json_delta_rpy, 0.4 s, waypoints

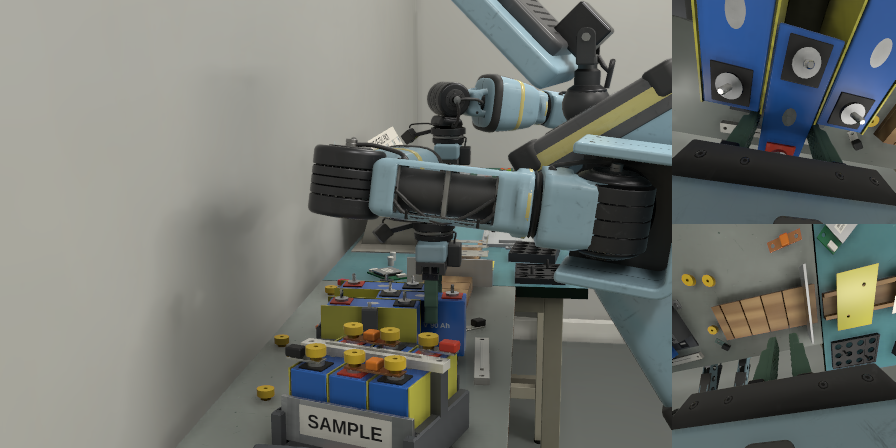R 456 -399 200, 0 0 -100, 18 -98 0, 16. L 375 -7 84, 0 -1 -100, 18 -98 1, 61. Base. Camera -34 1432 511, 37 -91 -18, -93 -37 -2

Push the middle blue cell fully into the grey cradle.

{"right": {"position": {"x": 0.0, "y": -0.1, "z": 0.2}}, "left": {"position": {"x": -45.8, "y": -8.6, "z": -4.5}, "rotation": {"roll": 0.0, "pitch": 0.0, "yaw": -0.1}}, "base": {"forward": 0.2, "left": 0.0, "turn_left": 0.0}}
